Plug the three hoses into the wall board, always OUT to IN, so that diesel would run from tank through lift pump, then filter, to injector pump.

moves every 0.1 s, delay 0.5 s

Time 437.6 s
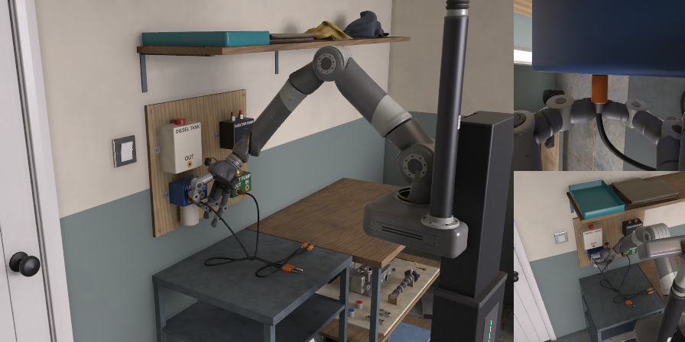C515 R448643668435567465541570558001t500486657i530607671m500510659r470595676e556529655

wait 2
Rt500516490i500503498m500474482r500504499
Rt500505496i500510493m500489492r500514493
Rt500494501i500509493m500506500r500524486
Rt500490502i500514489m500511501r500521486
Rt500490502i500511490m500512501r500516489
R500500500t500493501i500511491r500510492
Rt500498500i500505496m500503501
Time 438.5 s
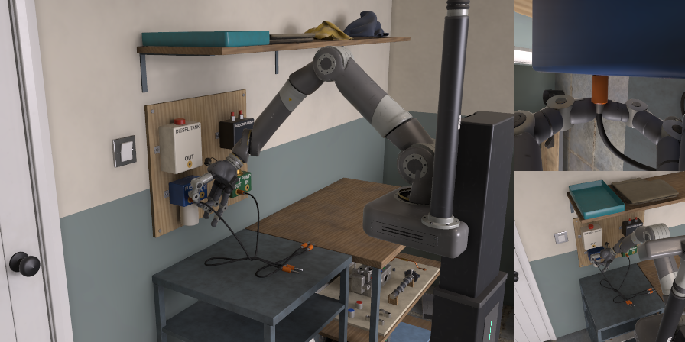C515 R448643668434567465540570558001t500486657i530608670m500511659r470597675e556529655

Ri500505496r500502498
R504499499m500499500
R510497499
R517494498
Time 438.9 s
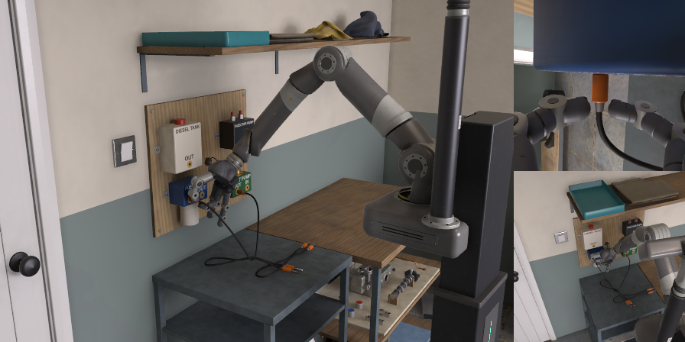C515 R448642668434567465540570558020t500477658i530619662m500521660r470621660e556529655

R523490497i500502498
R529492498501502499500
R534498499502506499500
R535506502504510498500
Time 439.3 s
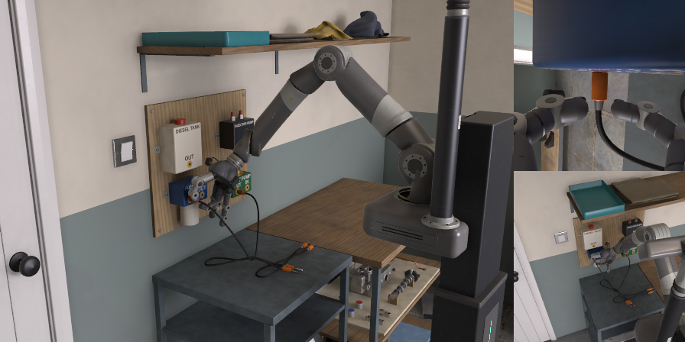C515 R449642667434567465540570558023t500476658i530623658m500522660r470624657e556529655

R534514505505514497500
R531518507505515496500
R530520508505515495500
R529521509506516495500e496494480
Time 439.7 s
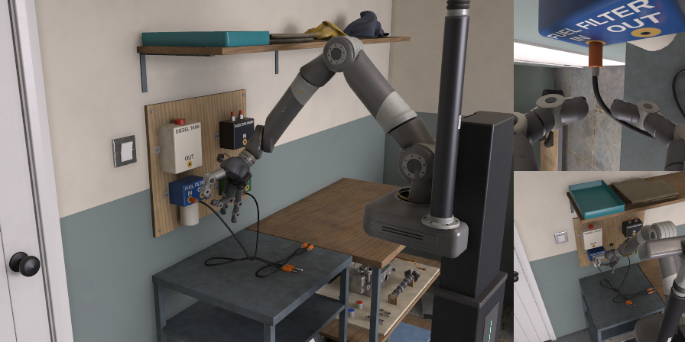C515 R460639667434567468542570558022t500476658i530623659m500522660r470625657e563522654

R529521509506516495500e486496471
R529520509506516494500e484498469
R530521511505517493500
R531522513505518493500
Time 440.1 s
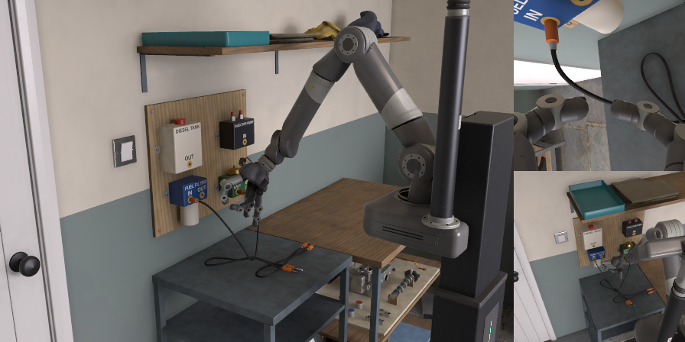C515 R475645670432572487557563553022t500476658i530623659m500522660r470625657e571515650

R531522514505517492500
R531521513505517492500
R531521513504517491500
R530521514503516490500e470518466
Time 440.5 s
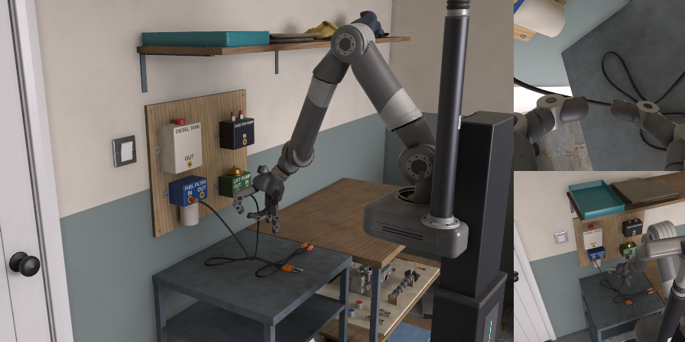C515 R488655675438578509573554542022t500476658i530623659m500522660r470625657e567514639

R530522515503516490500e467523463
R529521515503516490500e470525469
R529520516501516490500e474524479
R529520517500516489500e478522491
